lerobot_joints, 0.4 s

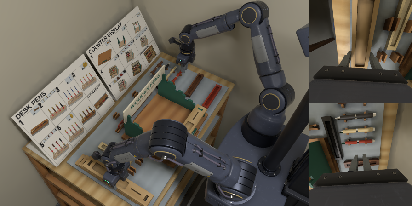R joints 11 39 3 87 -27 53 7, 521 -298 925, 0 0 -100, 1 -100 0, 13. L joints 10 37 -13 99 -17 39 -8, 457 352 880, 0 0 -100, 0 -100 0, 53. Torso joints 554. Base. Camera 67 712 2058, 32 -52 -79, -84 -54 1
{"right_j1.pos": 11.4, "right_j2.pos": 39.4, "right_j3.pos": 3.0, "right_j4.pos": 87.3, "right_j5.pos": -27.4, "right_j6.pos": 53.2, "right_j7.pos": 6.8, "right_grip.pos": 12, "left_j1.pos": 10.3, "left_j2.pos": 36.8, "left_j3.pos": -13.1, "left_j4.pos": 99.0, "left_j5.pos": -17.2, "left_j6.pos": 38.9, "left_j7.pos": -7.6, "left_grip.pos": 48, "t1.pos": 553.8, "forward.pos": 0.0, "left.pos": 0.0, "turn_left.pos": 0.0}

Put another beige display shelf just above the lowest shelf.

{"right_j1.pos": 11.4, "right_j2.pos": 39.4, "right_j3.pos": 3.0, "right_j4.pos": 87.3, "right_j5.pos": -27.4, "right_j6.pos": 53.2, "right_j7.pos": 6.8, "right_grip.pos": 12, "left_j1.pos": 4.1, "left_j2.pos": 29.7, "left_j3.pos": -16.0, "left_j4.pos": 99.2, "left_j5.pos": -15.2, "left_j6.pos": 46.8, "left_j7.pos": 3.4, "left_grip.pos": 39, "t1.pos": 553.8, "forward.pos": 0.0, "left.pos": 0.0, "turn_left.pos": 0.0}
